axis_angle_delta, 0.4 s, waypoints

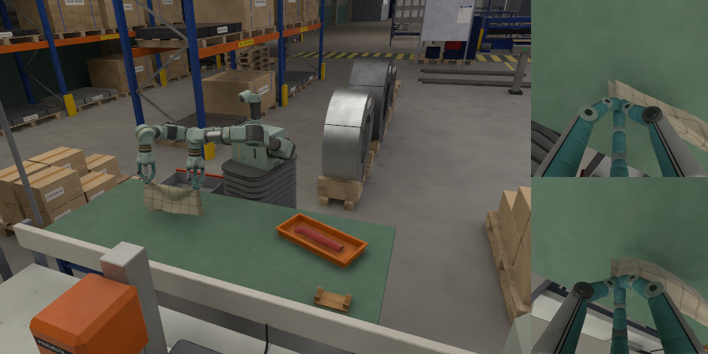R 650 -205 1029, 20 9 -98, -37 93 1, 0, tips 0 -6 146, 7 2 146, -8 5 146. L 546 43 1029, 20 9 -97, 97 -16 19, 0, tips 0 4 147, 7 -2 148, -10 -6 147. Base. Camera 1540 1298 1814, -70 -57 -43, -62 78 -3

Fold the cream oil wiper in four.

right position: 3.1 5.1 0.0; rotation: 0.38 -0.64 0.67 13.9; gripper: 3.3; thumb: 0.0 2.5 -1.7; index: -3.1 -1.6 -2.7; middle: 3.2 -1.9 -2.8
left position: -1.0 2.9 0.1; rotation: 0.37 -0.64 0.68 14.0; gripper: 4.0; thumb: 0.0 -2.6 -1.9; index: -3.5 1.9 -3.3; middle: 3.4 2.1 -3.0
base: 0.0 0.0 0.0
